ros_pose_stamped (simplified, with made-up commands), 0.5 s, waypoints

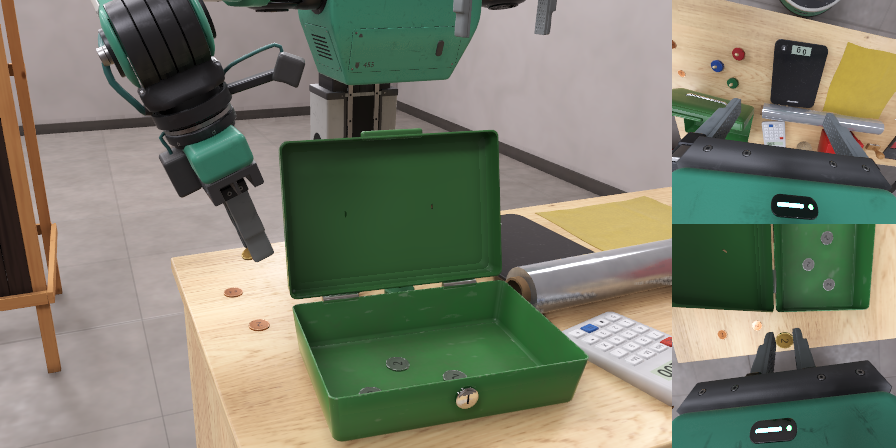R 723 -459 140, -3 35 -94, 100 3 -2, 23. L 572 -89 320, 0 0 -100, 0 100 0, 110. Camera 1283 -595 383, -87 34 -37, 36 93 1
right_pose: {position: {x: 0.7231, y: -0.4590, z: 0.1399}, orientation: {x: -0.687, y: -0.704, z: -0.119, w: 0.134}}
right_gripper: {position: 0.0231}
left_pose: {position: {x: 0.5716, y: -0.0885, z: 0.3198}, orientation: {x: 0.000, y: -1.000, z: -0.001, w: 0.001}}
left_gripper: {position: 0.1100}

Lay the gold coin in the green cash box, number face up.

right_pose: {position: {x: 0.7692, y: -0.3926, z: 0.0895}, orientation: {x: -0.680, y: -0.697, z: -0.152, w: 0.168}}
right_gripper: {position: 0.0181}
left_pose: {position: {x: 0.5713, y: -0.0886, z: 0.3199}, orientation: {x: 0.000, y: -1.000, z: 0.000, w: 0.001}}
